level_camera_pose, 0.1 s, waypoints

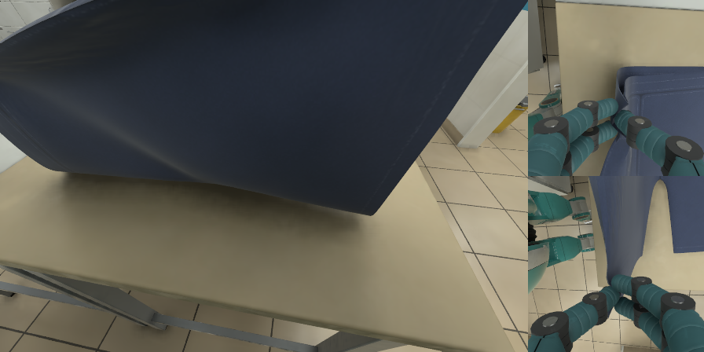R 111 -49 150, -3 99 -17, 16 17 97, 0, tips 0 -6 146, 12 4 147, -12 5 147. L -308 67 216, 1 100 1, 16 -1 99, 0, tips 0 7 146, 12 -6 148, -12 -5 148. Base. Head 0 46. Camera 435, 0 72 70, 100 0 0
R528488288497599483516517597000t500500500i500500500m500500500 L423517304501600501516499599000t500500500i500500500m500500500 B500500500 E500500

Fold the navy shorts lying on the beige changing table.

R528488287t500526484i500479489m500480489 L423517304500600502516498599000t500473484i500521489m500521489 B501500500
